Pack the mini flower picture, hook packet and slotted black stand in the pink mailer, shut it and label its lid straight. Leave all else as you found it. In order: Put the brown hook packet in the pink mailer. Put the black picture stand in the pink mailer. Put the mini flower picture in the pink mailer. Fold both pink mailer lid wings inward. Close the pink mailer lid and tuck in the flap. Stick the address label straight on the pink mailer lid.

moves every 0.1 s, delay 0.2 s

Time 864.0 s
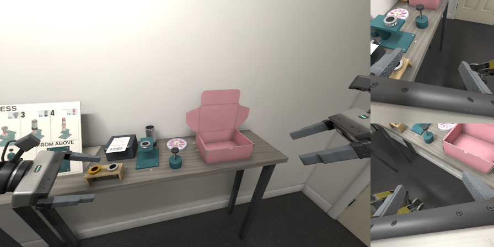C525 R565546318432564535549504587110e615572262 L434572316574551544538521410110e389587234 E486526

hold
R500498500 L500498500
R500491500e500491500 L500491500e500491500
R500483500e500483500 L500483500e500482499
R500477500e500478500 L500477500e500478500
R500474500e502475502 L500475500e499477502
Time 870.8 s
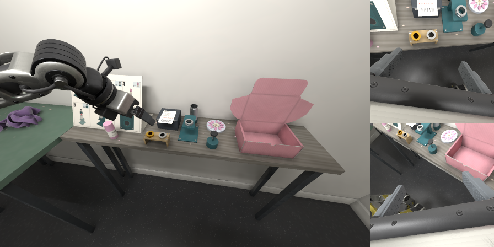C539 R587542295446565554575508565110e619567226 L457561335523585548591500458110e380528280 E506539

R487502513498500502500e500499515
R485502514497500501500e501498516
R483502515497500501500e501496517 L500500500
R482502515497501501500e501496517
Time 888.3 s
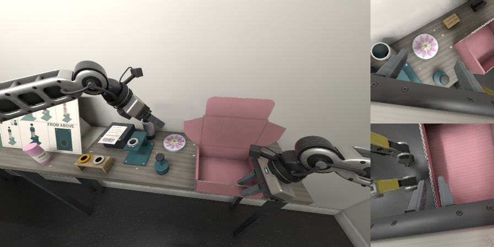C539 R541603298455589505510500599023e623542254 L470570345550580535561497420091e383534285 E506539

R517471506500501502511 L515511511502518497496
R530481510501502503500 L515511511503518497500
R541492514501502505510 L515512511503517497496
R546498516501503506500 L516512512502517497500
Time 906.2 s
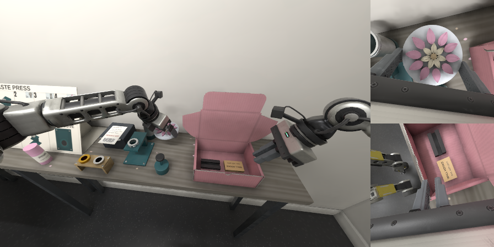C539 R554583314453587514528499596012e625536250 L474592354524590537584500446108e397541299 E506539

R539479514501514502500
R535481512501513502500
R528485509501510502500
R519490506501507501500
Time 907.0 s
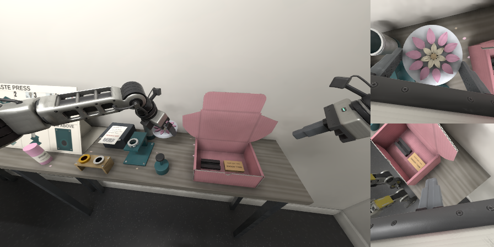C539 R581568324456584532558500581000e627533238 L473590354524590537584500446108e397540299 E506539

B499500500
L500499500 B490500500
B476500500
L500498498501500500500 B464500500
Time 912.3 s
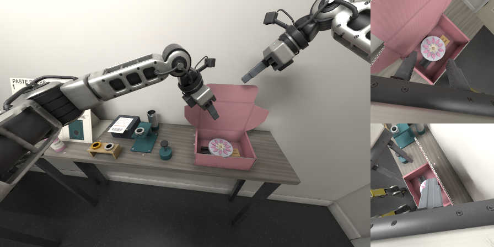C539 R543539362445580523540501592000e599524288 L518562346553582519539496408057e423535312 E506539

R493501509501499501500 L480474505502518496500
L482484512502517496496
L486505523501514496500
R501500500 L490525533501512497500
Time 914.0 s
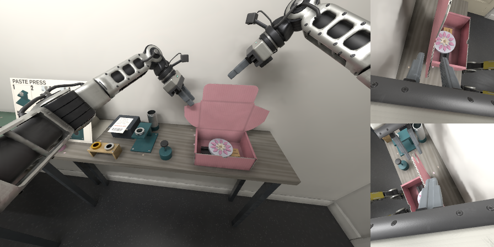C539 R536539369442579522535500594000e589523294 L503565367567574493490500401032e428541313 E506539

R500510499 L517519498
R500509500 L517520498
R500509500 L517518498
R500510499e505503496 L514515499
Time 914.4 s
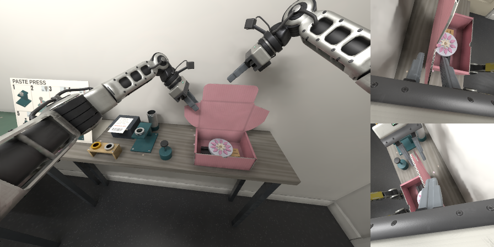C539 R536542369442579522535500594000e591525294 L509571367567574493490500401032e432544313 E506539

R500510499 L510511499500500500468
R500508499 L505506499
R499509499 L502502500
R500508500
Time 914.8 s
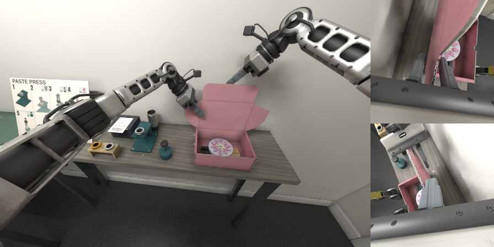C539 R536546369442579522535500593000e592526293 L515578366567574493490500401012e436546313 E506539

R500508499
R500507495
R499507490
R499507485
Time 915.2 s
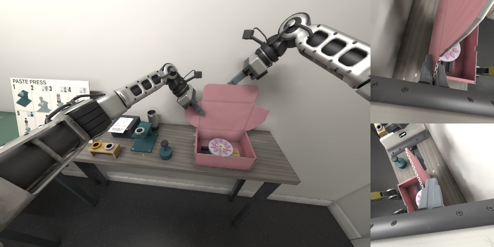C539 R536548368442578522535500594000e594527292 L516578367567574493490500401003e436546313 E506539

R498508481
R497510478
R497514477
R497518480
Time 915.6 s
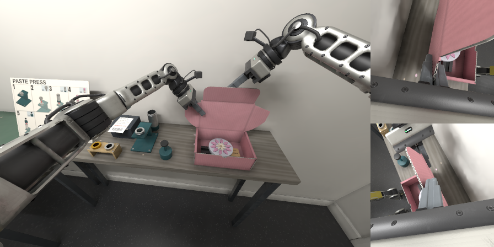C539 R535549362442578523536499593000e598529289 L516578366567574494489501401003e436547313 E506539

R498522483
R499524487
R499525491
R500525496
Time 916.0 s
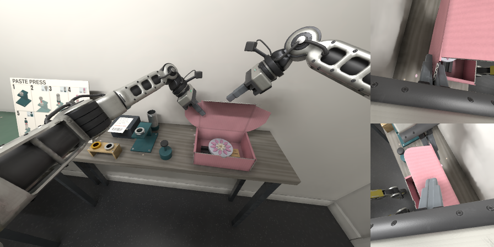C539 R534556354442578523536499593000e605533283 L516578366567574493489501401003e436547313 E506539

R500525500
R501525504
R501525507
R501520508
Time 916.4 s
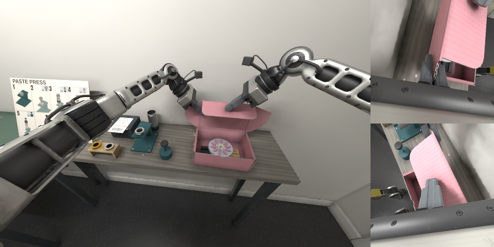C539 R534564353442578523536499593000e606537282 L516578366567574493489501401003e436547313 E506539

R501511506
R500497499
R500484493
R505468495
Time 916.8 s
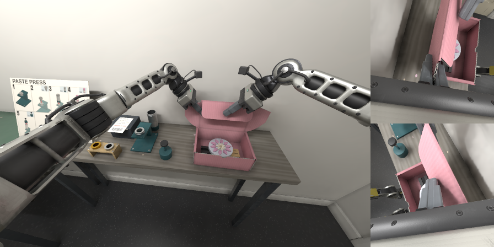C539 R534570356442578522535500594000e605539284 L516578367567574493489500401003e436546313 E506539

R514459499501501500510
R529466500e507483492 Le500499500
R541478500500500500513 L500501499500501500523
R548490499
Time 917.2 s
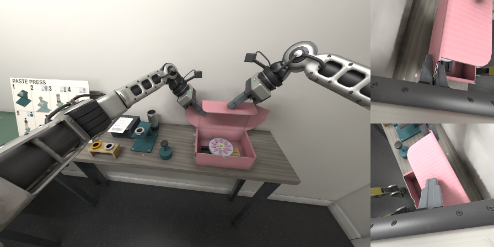C539 R537559353442579522536500593008e606534282 L516578367567574493490500400003e436546313 E506539

R551498497499499499509
R551506498498496495500
R548512502498493491500 L499498500
R538517507497491489500 L493493501
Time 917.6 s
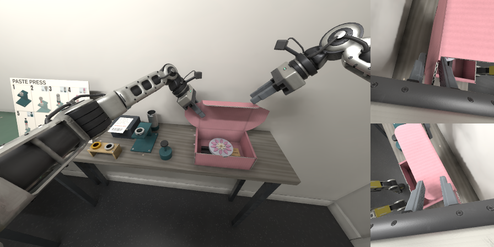C539 R560553353443580521535500594030e612532276 L516578366567574493489500401026e436546313 E506539

R528520510497490487500 L487486502
R522520512497489486500 L481482503500500502500
R520517511497490487500 L479482503500500504503
R516514508498493489500 L481488502501500507500
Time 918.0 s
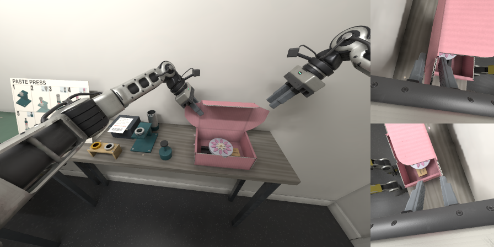C539 R576561356455589511521499598030e606530282 L512574367566574493489500401026e433544313 E506539

R511510506499495492500 L484496501501500509500
R505504503499497496500 L487500501501500510500
R501501501 L489502502501500510500
L490503501501500511500
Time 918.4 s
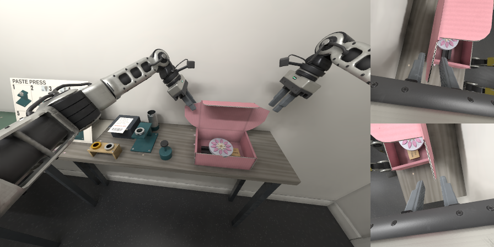C539 R582566359467594504511500599030e601529286 L505570368559580494489500401029e431540313 E506539

L490503501501500511503
L489503502501500511500
L489503501501500510500
L491502501501500508500
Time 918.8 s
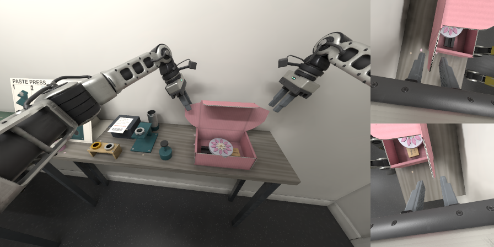C539 R582566359468595503510500599030e601529287 L500571368545589495490500401032e433536314 E506539

L493501501501500507500
L496501501
L499500500
hold
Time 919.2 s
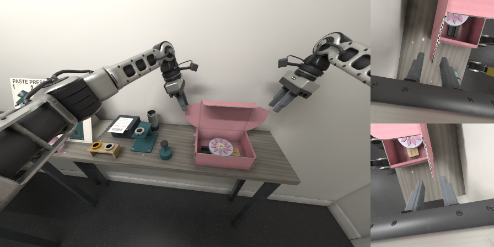C539 R582566359468595503510500599030e601529287 L496572369533594496490500401032e435533314 E506539

hold
R497510501 L501504500
R494520503 L503508500
R493522504500499500500 L503509500
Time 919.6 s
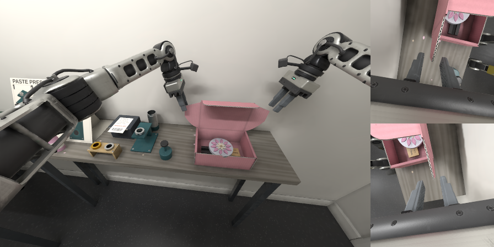C539 R582566360467595503510500599030e601530287 L496572369533594496490500401032e435533314 E506539

R494519503 L503507500500499500500
R496511501 L501504500
hold
R500500500 L500500500
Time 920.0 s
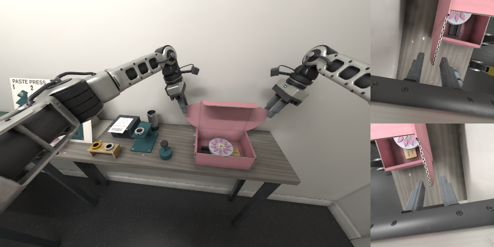C539 R580575361468595503509500600030e600533288 L497575369533594497490500400032e435534314 E506539

R500500500500500500470 L500500500500500500468
hold
hold
hold
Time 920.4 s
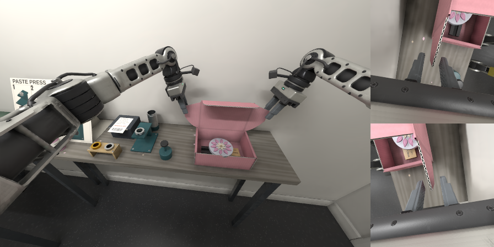C539 R579576361468595503509500600029e600533288 L497576369533594497490500400014e435535314 E506539

hold
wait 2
R500500498500503500500 L500500498500497500500
R499500496500506500500 L500500496500494500500
R499500494500511500500 L500500494500489500500
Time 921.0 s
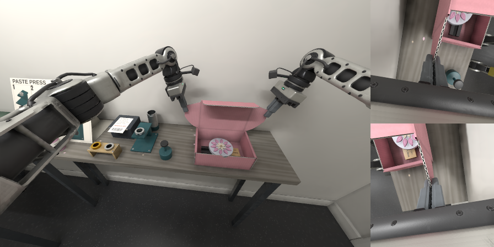C539 R579576360468595504511500599002e601533287 L497576368533594497492500400002e434535314 E506539

R498500492500516500500 L500500492500484500500
R497500491500518500500 L501500490500482500500
R496500491500518500500 L502500490499482500500
R496500491499518500500 L502500491499482500500
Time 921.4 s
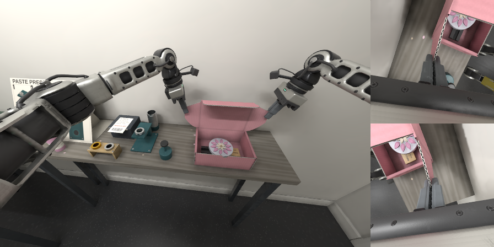C539 R578576357469595511532499595002e607534281 L497576365532594505514501401002e428536313 E506539

R495500492499518500500 L503500491499482500500
R495500492500518500500e510496488 L504500491500482500500
R494500492500518500500 L504500491500483500500
R493499493500518500500 L505500491499483500500
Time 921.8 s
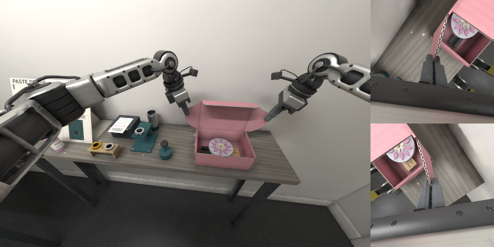C539 R577576354473594519557500582002e612534275 L498576361530594514541500409002e424535312 E506539

R493499494499517500500 L506500492499482500500
R493500494500517500500 L506500492500482500500
R492500494500518500500 L507500492500483500500
R492499495499518500500 L507499493499483500500
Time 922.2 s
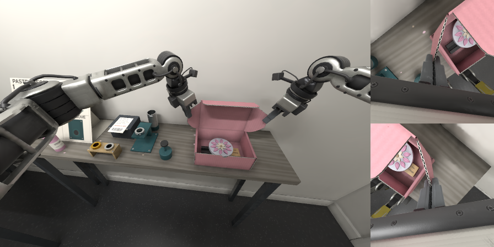C539 R574576351479595524575500566002e614533272 L500576358526594520561500421002e423535312 E506539

R492499496499518500500 L508499494499482500500
R491500496500517500500 L508500494500482500500
R491500496500517500500 L508500494500482500500
R491500497500518500500 L508500495500483500500
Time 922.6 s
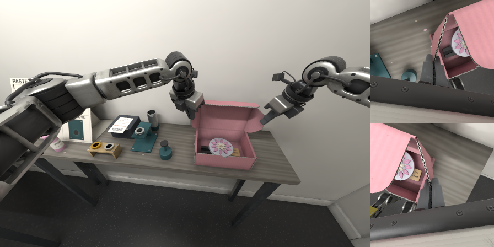C539 R571575349486595529590500543002e615533271 L503575355520595526580500441002e426534312 E506539

R491500498500518500500 L509500496500483500500
R491500498500518500500 L509500496500482500500
R490500499500517500500 L509500497500482500500
R490500499500517500500 L509500498500483500500
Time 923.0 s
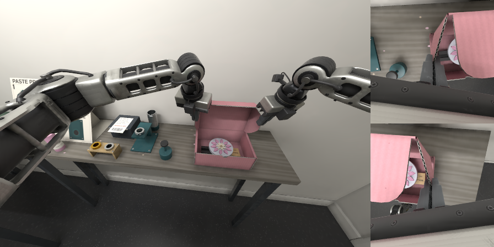C539 R567576347495595532599500517002e614532273 L506575353512595530593500464002e431532313 E506539

R491500500500517500500 L509500498500484500500
R493500501500513500500 L507500499500487500500
R495500500500508500500e496497505 L505500499500492500500
R497501498503504500500e501498499 L502501497502496500500
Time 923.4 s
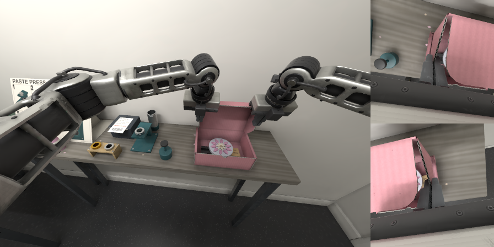C539 R563576347503595532600500491002e611532277 L510576352503595532599500490002e439531314 E506539

R498503496506502500500 L501503495505498499500
R499506492510501499500 L500506492510499499500
R499509489514500498500 L499509489513500499500
R499510488515500498500 L499510488515500499500
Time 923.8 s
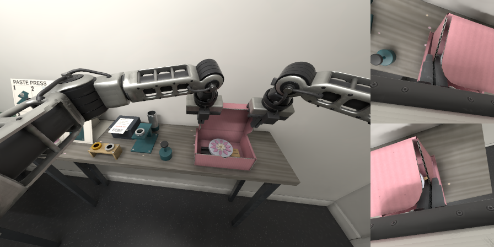C539 R562578346505592538599500485002e611533277 L511577351502592538600500496002e440532314 E506539

R499511489515500498500 L499511488515500499500
R499513489515499498500 L498512489515501499500
R500513490515499498500 L498513490515502499500
R500513491515498498500 L498513491515502499500
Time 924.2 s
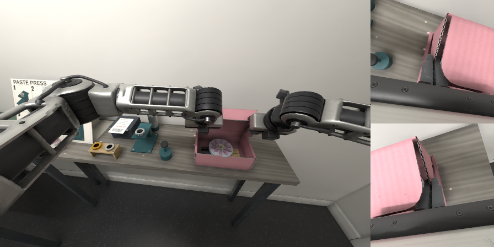C539 R561582341508580559599501486002e616536269 L511582346504581559600499496002e437534314 E506539

R501513492514496497500 L497513492515503500500e501505500
R502510494510495496500e506506487 L497510495511504501500
R502506496506496497500 L498506497507504502500
R501503498502498498500 L498503499503503502500
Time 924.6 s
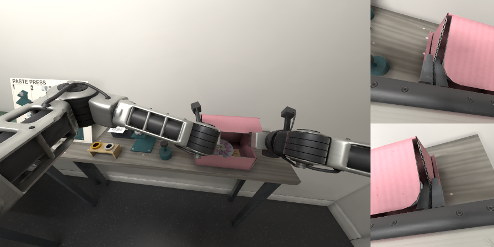C539 R562586337507564576600500490002e620541261 L509586342507564576600500491002e436536314 E506539

hold
L500500500
hold
R500500500500500500514
hold
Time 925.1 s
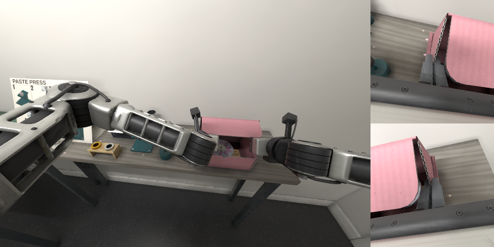C539 R562588336507561579600498493002e621542259 L509588341509562578599502487002e436536314 E506539

hold
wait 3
R500501499499500500500
R499503492496500501500
R499505485493500501500
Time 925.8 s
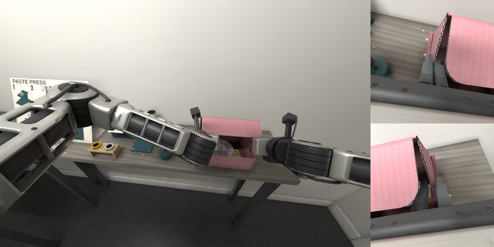C539 R562588336507561579600498493016e621542259 L509588341509562578599502487002e436536314 E506539

R503506483490500501500
R508507483487500501500
R516505488485500501500
R523501494485499502500
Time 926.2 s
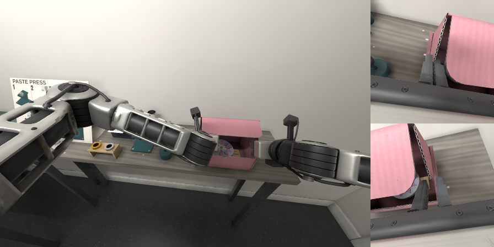C539 R563590330506571570600499493016e622540256 L509588341509562578599502487002e436536314 E506539

R519494500490493502500
R512488504495487501500
R507484507499484501500
R503483509502483501500
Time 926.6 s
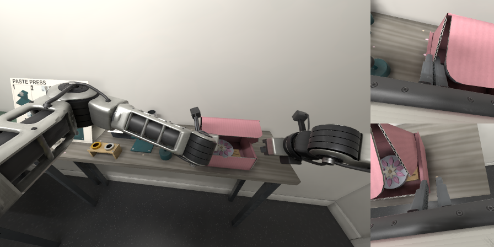C539 R570590328501582557600500498016e624537250 L509588341509562578599502487002e436536314 E506539

R502482509504482501500
R502483509503482501500
R502482509503483501500
R502482509503483501500
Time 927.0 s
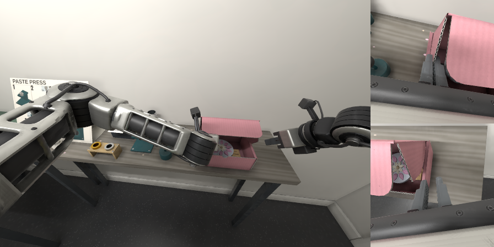C539 R572582331486581557597501524016e626535244 L509588341509562578599502487002e436536314 E506539

R502483508504482501500
R502483508504482501500
R502482508503483501500
R502482508503483501500
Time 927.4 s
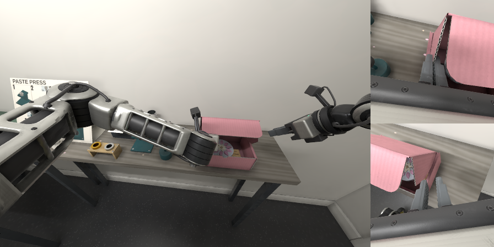C539 R573575335469578555588501548016e626534243 L509588341509562578599502487002e436536314 E506539

R502483507503482501500
R500484507503482501500e498495512 Le500500501
R490486507503482500500
R480489507502482500506
